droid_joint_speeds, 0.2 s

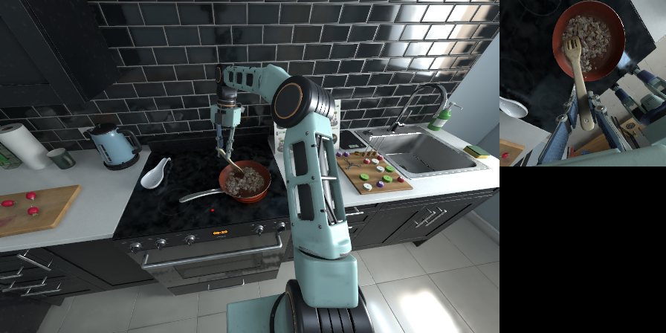R joints 9 46 38 60 -15 89 55, 580 144 236, -20 14 -97, -53 -85 -1, 23. Torso joints 442. Base. Camera 3 123 670, 74 -11 -67, -14 -99 0

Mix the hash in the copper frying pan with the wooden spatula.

[0.00, 0.00, 0.00, 0.02, 0.00, -0.02, 0.00, 1.00, 0.000, 0.000, 0.000, 0.00]
